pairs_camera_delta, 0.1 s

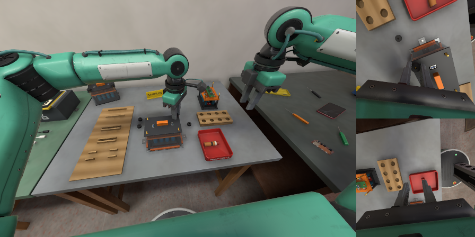R 240 -55 413, 0 71 70, 15 69 -70, 31. L -9 -18 502, 0 71 71, -43 64 -64, 20. Base. Head -8 45. Camera 457, 0 -71 -71

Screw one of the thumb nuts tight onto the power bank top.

R: position x=+0 y=+0 z=+0 rotation rx=+0.0 ry=+0.1 rz=-0.1 | L: position x=+0 y=+0 z=+0 rotation rx=-0.1 ry=+20.9 rz=+20.8 grip=-20 | base forward=+0 left=+0 turn_left=+0.0 | head pan=+0.2 tilt=+0.0
